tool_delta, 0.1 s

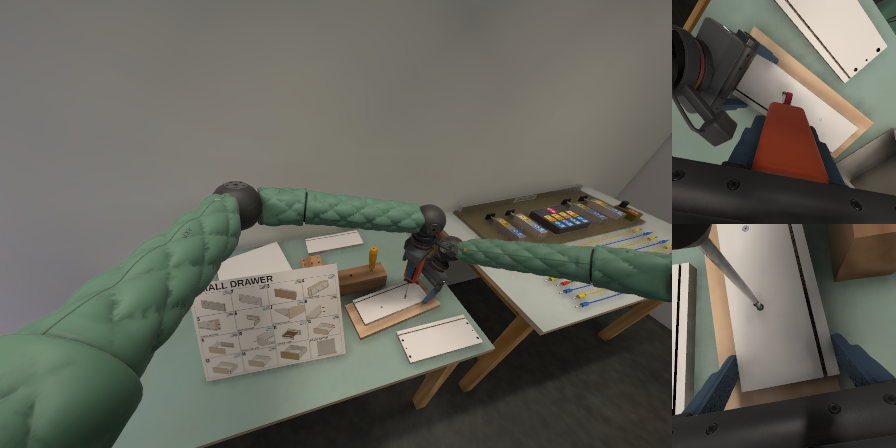R 303 765 552, -46 87 -19, -37 0 93, 100. L 254 609 516, 0 100 0, -70 0 -71, 42. Base. Camera 800, 0 62 78, 100 0 0

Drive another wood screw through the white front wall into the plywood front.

R500500500500500500490 L499501506500500501490 B500500500
